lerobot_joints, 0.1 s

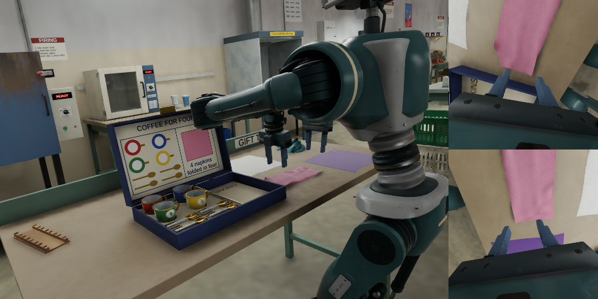R joints 94 65 -113 125 -100 67 -32, 365 -241 102, 5 10 -99, 100 5 6, 54. L joints 78 18 -94 106 -106 80 3, 378 -15 101, 5 -10 -99, -100 -6 -5, 54. Torso joints 421. Base. Camera -371 860 449, 74 -63 -24, -66 -75 -10
{"right_j1.pos": 94.2, "right_j2.pos": 64.9, "right_j3.pos": -113.2, "right_j4.pos": 124.9, "right_j5.pos": -99.8, "right_j6.pos": 66.9, "right_j7.pos": -31.9, "right_grip.pos": 49, "left_j1.pos": 78.3, "left_j2.pos": 17.7, "left_j3.pos": -94.0, "left_j4.pos": 106.4, "left_j5.pos": -105.9, "left_j6.pos": 80.3, "left_j7.pos": 3.1, "left_grip.pos": 49, "t1.pos": 421.2, "forward.pos": 0.0, "left.pos": 0.0, "turn_left.pos": 0.0}

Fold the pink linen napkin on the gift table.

{"right_j1.pos": 93.6, "right_j2.pos": 63.5, "right_j3.pos": -113.8, "right_j4.pos": 126.6, "right_j5.pos": -101.5, "right_j6.pos": 67.9, "right_j7.pos": -35.9, "right_grip.pos": 49, "left_j1.pos": 77.8, "left_j2.pos": 15.6, "left_j3.pos": -93.5, "left_j4.pos": 101.4, "left_j5.pos": -105.4, "left_j6.pos": 81.2, "left_j7.pos": 7.6, "left_grip.pos": 49, "t1.pos": 421.2, "forward.pos": 0.2, "left.pos": 0.0, "turn_left.pos": 0.0}
